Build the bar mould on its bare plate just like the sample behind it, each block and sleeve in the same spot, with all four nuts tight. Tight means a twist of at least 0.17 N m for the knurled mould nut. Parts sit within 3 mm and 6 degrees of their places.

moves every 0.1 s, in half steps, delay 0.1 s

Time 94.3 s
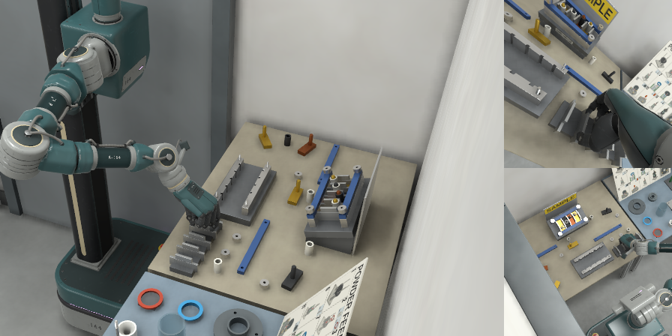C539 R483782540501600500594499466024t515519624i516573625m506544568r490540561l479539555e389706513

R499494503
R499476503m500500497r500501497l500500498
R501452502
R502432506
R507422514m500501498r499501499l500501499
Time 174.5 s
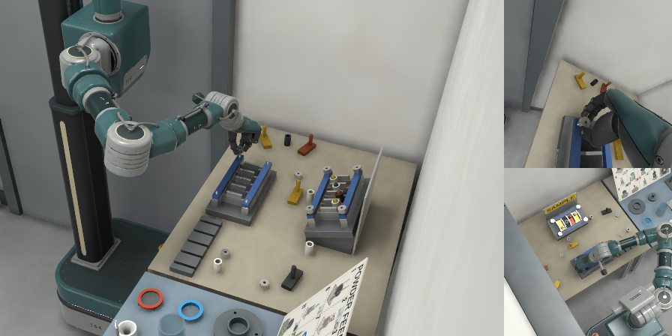C539 R505770608500600501564499577014t515530624i523560625m506559626r490543556l478542551e443710523

hold
hold
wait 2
R498500501
R498502501e500494500
hold
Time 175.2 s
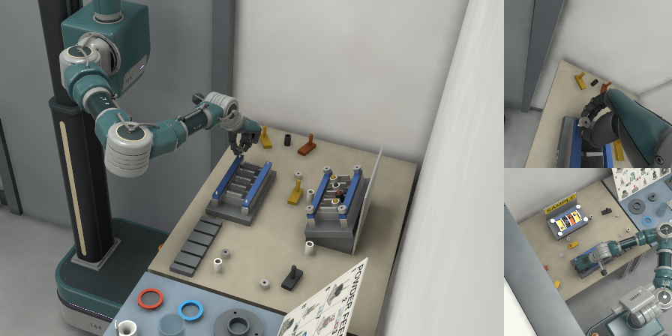C539 R505770607500600501564499577014t515530624i523560625m506559626r490543556l478542551e442709523

hold
hold
R499504503
R501510502502500499500
R501514502
R499514503
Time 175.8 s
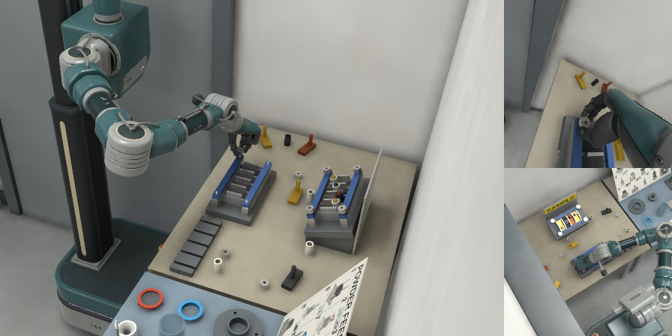C539 R505771607501600502564498577014t515530624i523560625m506559626r490543556l478542551e442710523

Rm500496499
hold
Rt501510497i499495498
Rt501511497i499494498m500495498
Rt501512497m500494498
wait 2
Rt501506499i500497499m500497499
Rt500500499i499500500m500500499
Rt500499500i500501500m500501500
Rt500499500i500502500m500502500
Rt500498500i500502500m500502500
Rt500497500i500503500m500503500
Rt500496500i500505500m500508499r500499502l501499503
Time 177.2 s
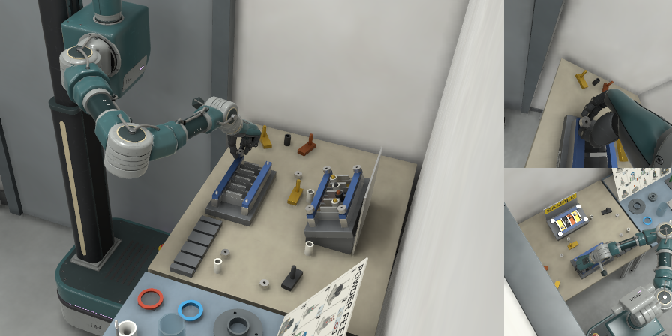C539 R505773608501600502564498577020t514527624i523563625m506562626r490543556l478542551e443711523

Rt500499500m500506499r500498506l500499503
Rt501500500r500499505l501498506
Rl500499503
Rr500500502l500500503
Rr500500502l500500502
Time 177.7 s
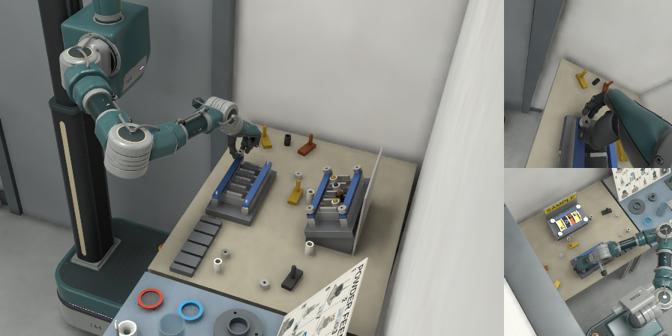C539 R505773608501600502564498577026t515526624i524567625m506568625r490541564l478540558e442711523

hold
Rr500500502
Rl501500501
R494500502l501500501
R473496503r500499501
R458494500498500501500
R488494479m500499500r500499501l500500501
R537498461
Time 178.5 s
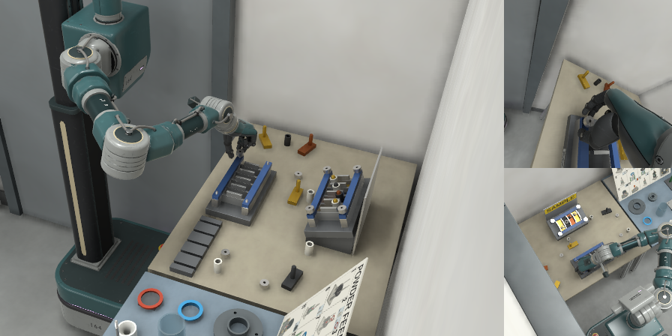C539 R501772607501600502564498577030t515526624i524567625m507575627r490540565l479539559e439710521

R562500482498502501500m499490498
R552500522m499490498e547496526
R503500556i499495499m500498500e543496525
R458498560i500499500m500501500
R433500522
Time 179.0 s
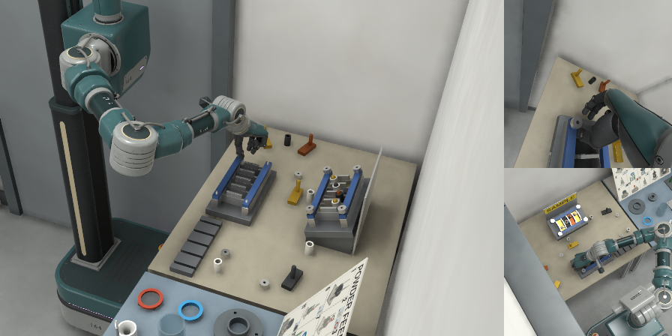C539 R508772609500600501564499576028t509522624i524567625m506565625r490540566l478539560e446710525

R441500483t509507500
R496500446t503504500m500501500
R544500444t500501500
R569502478m499493499
R552502522m499491498e548498528
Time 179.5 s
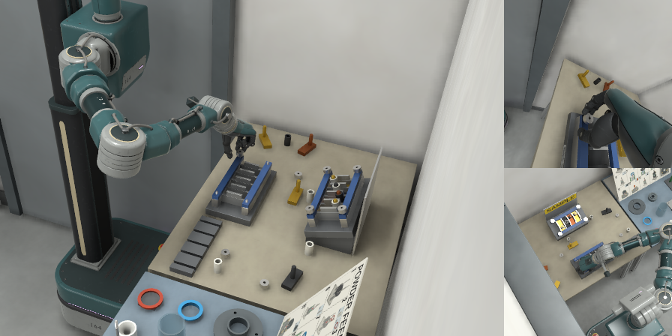C539 R505772604500600501564499577030t516526625i526573627m506571626r490540566l478539560e441710522

R501500557m500498500e540498522
R457498558e516496509
R433498522m500501500e479500488
R443498482t509507500
R496500446
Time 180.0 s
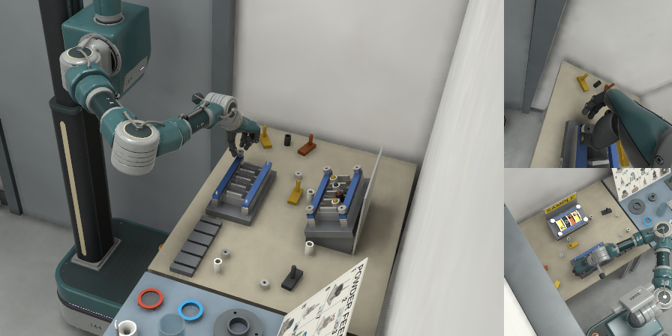C539 R501772611500600501564499577027t514524625i524567626m506567625r490540566l478539560e442709522

R544502444t501501500
R569502478
R552502522t499500500m499491498
R503500556m500498500
R457498558
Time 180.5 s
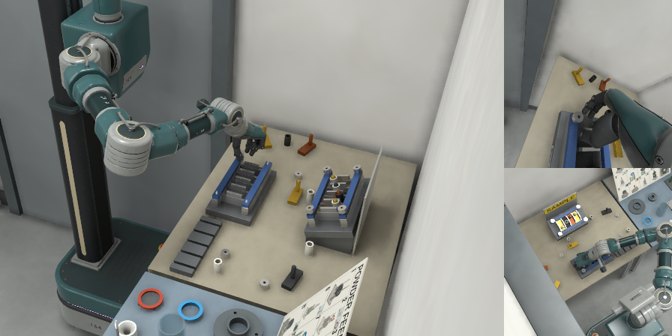C539 R510772607500600501564499577025t515526625i524567626m506566625r490540566l478539560e446710525

R433498522m500501500e478496487
R441500483t509507500
R496500446m500501500
R544500444t501501500
R569502478m499493499
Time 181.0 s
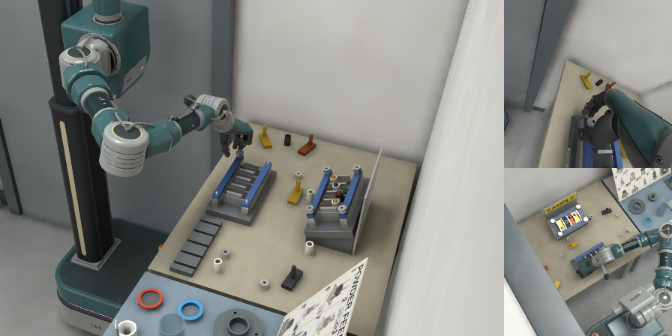C539 R501772606501600501564498577030t516527625i524567626m507576627r490540566l478539560e440709521

R552502522m499491498
R503500556i499495499m500498499
R457498558i500499500e517500511
R433498522e479498488
R441498483t509506499e452494473
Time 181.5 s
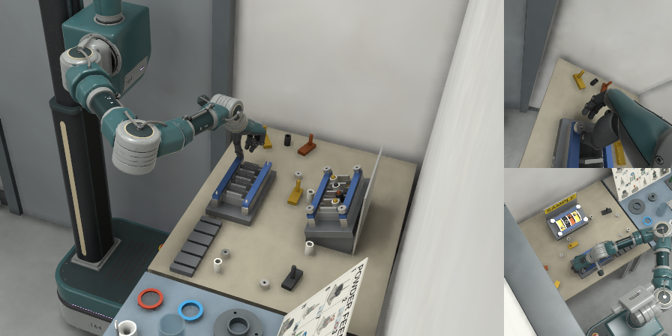C539 R504772611500600501564499577031t510521625i524567626m506567625r490540566l478539560e445709524

R496500446t503504499
R546500443t500501500
R567502478
R552502522m499491498
R502500559i498495499m500498500
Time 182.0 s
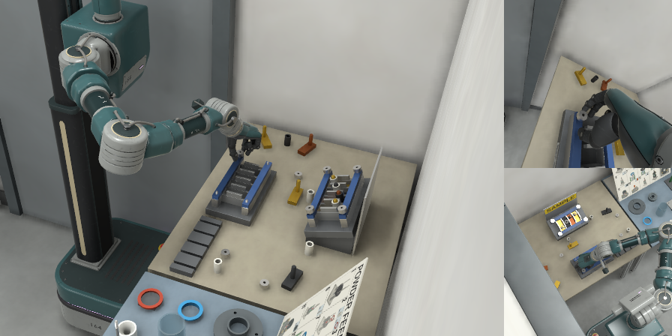C539 R508772604500600501564499577026t515527625i524569626m506568625r490540566l478539560e444708523

R458498560i499499500m500500501
R433498522e478496487
R441500483t510506500m500501500
R496500446t504504499
R544502444t501501500
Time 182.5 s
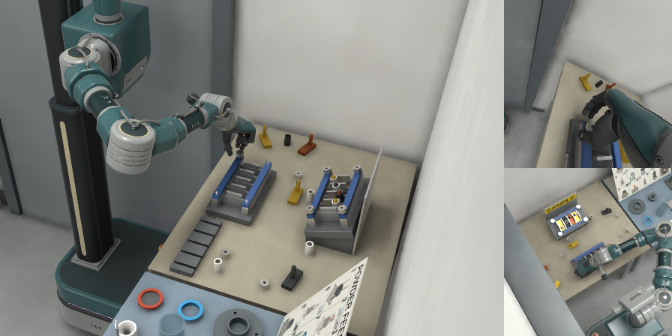C539 R499772608501600501564499577027t515526625i523567626m506570626r490540566l478539560e440708521

R567502478
R552502522i499496499m499491498
R503500556t499500500i499496499m500498500
R457498558e517500511
R433498522m500501500e478494487
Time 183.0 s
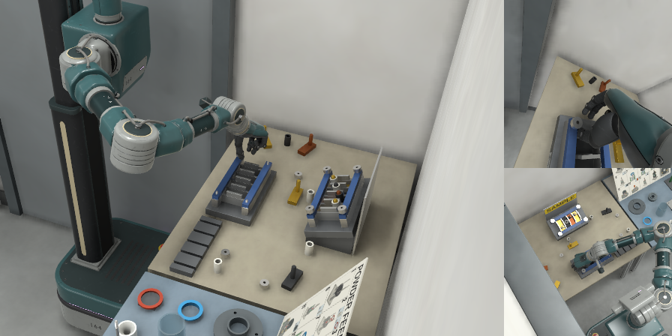C539 R507773610500600501565499576031t507521625i523567626m506566625r490540566l478539560e446708525

R441498483t509506500
R496500446t504504499
R544500444t501501500
R567502478
R554502521m499491498
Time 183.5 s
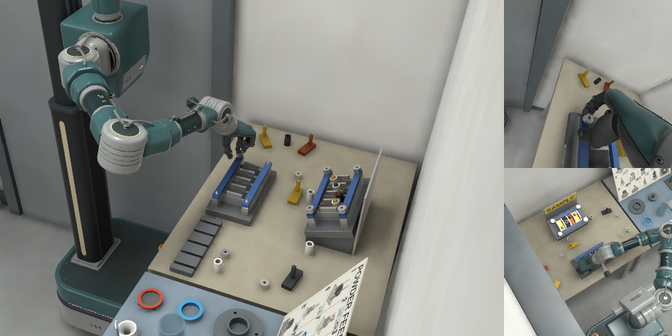C539 R505772604500600501564499577030t516527624i525573627m506570626r490540566l478539560e442707522

R503500556m500498500
R461498563i500499500e522498513
R454498544
R471498527t509507499m500501500
Rt505506499
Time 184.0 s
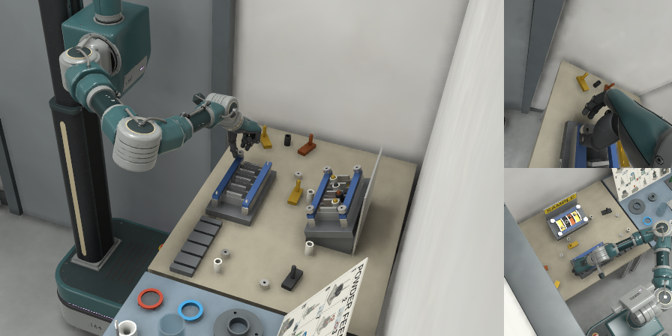C539 R504772613500600501564499576028t514524625i523567626m506567625r490540566l478539560e447707525

Rt501502500
Rt499500500
Rt499499500
R496500499
R478500480
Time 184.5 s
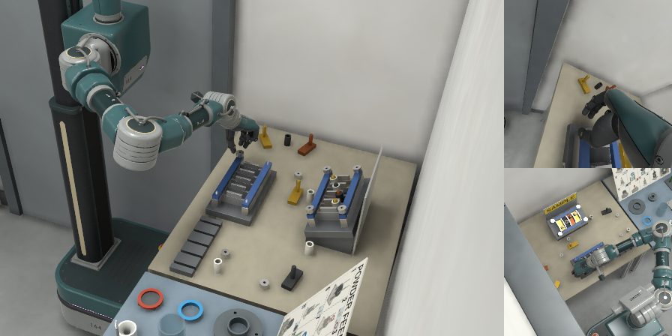C539 R503772613500600501564499577025t515527624i523567626m506567625r490540566l478539560e447707525

R466500459
R498500441
R544498446
R567502480m499492498
R554502521m499490497e548496528
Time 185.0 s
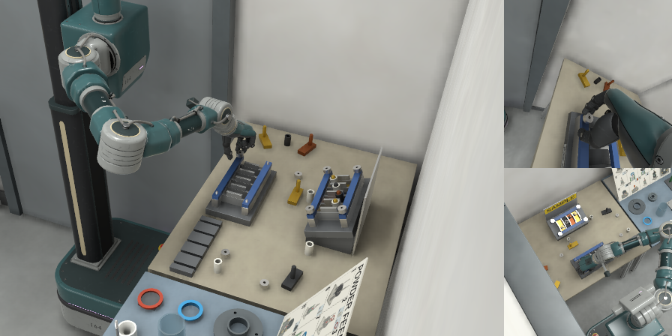C539 R505772604500600502564499577031t515526624i525574627m506571626r490540566l478539560e442707522

R501500557m500498500
R458496560
R434498523
R443500482t508507500m500501500
R496500446t503504500
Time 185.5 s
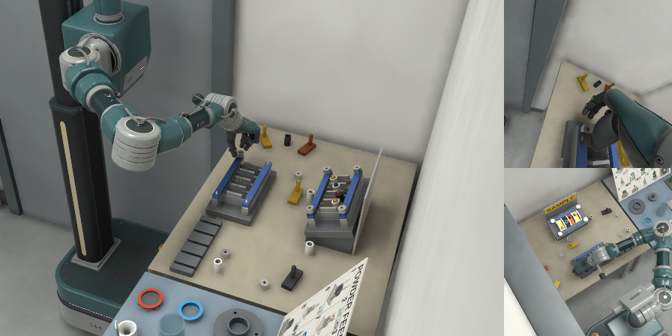C539 R500772609501600501564499577026t515525624i523567626m506567626r490540566l478539560e442707522

R544500444t500501500
R567502478m499492498e526490514
R554502521m499491498
R503500556i499495499m500498500
R458498560i500499500
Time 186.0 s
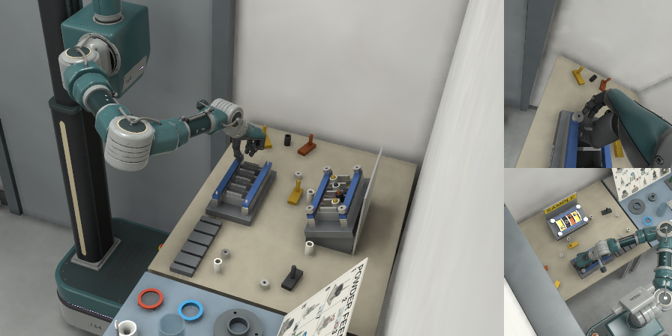C539 R510773607500600501564499577025t515527624i523567626m506566625r490540566l478539560e447706525

R433498522m500501500
R441498483t509506500i500501500
R494500447
R544502444t501501500
R567502478m499493498e526492514
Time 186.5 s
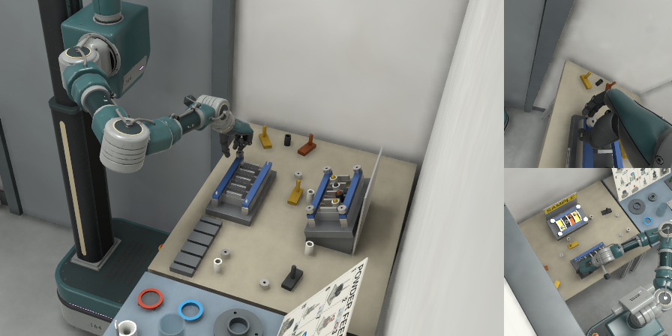C539 R501772606501600502564498577031t515526625i524568626m507576627r490540566l478539560e440706521

R552502522i499495499m499491498e547492526
R502500559m500498500
R457498558
R433496522m500501500
R443498482t509507500
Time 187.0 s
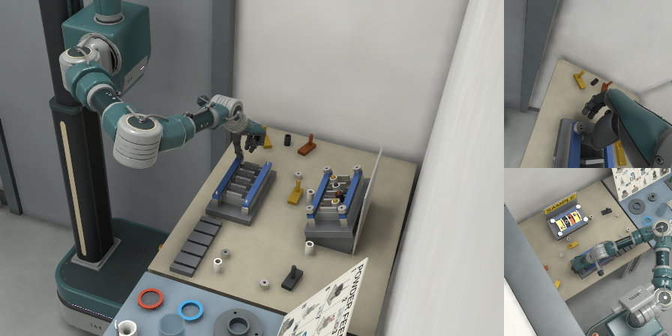C539 R504773611500600501564499577031t510520625i524567625m506567625r490540566l478539560e446706524

R496500446t503504499
R546502443t500501500
R569502478e523494511
R554502521m499491498e548496528
R503500556m500498500e543498525
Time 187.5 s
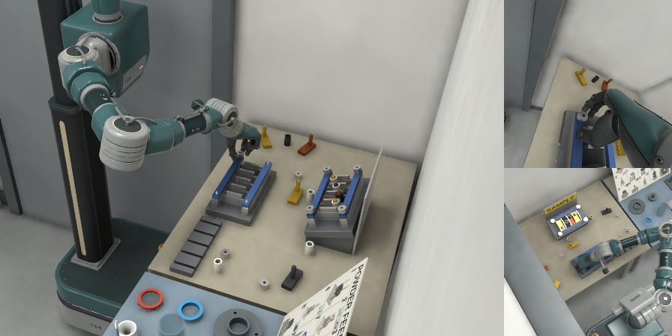C539 R508773604500600501564499577027t515526625i524569626m506568625r490540566l478539560e445705524

R457498558e516502509
R433496522m500501500e479496488
R441496483t510506500e451500471
R496498446t504504499
R544502444t501501499
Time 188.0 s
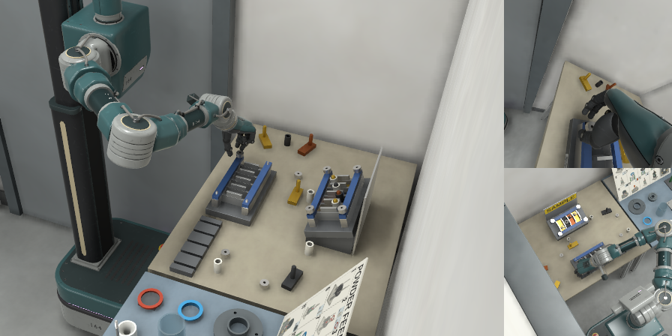C539 R499772608501600501564499577028t515526625i524567625m506570626r490540566l478539560e441705522

R567504478t499500500m499493499
R556502520m499491498e548498528
R503500556m500498499e544496527
R457498558
R433498522m500501500
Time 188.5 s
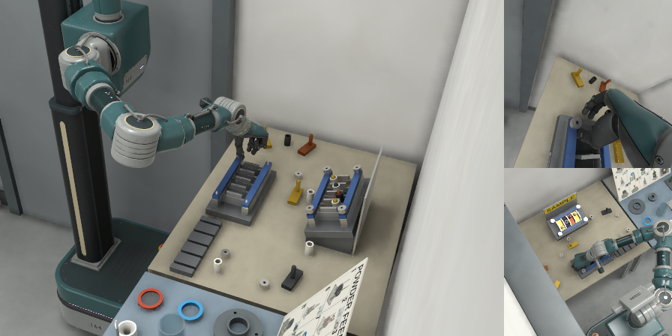C539 R508773609500600501564499576028t508524624i524567625m506566625r490540566l478539560e447704525

R439498484t512505500
R494500447
R544502444t501501500
R567504478m499493499e524490513
R554502521m499491498
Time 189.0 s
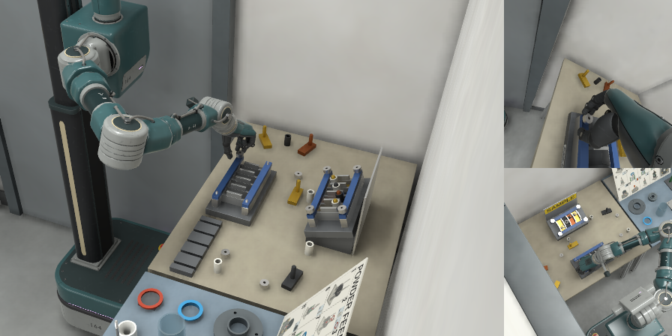C539 R505772604500600502564499577030t516526624i526573626m506571626r490540566l478539560e442704523

R503500556m500498500
R461498558
R458500519m500501500
R478502485t511505500
R501502472t507507499
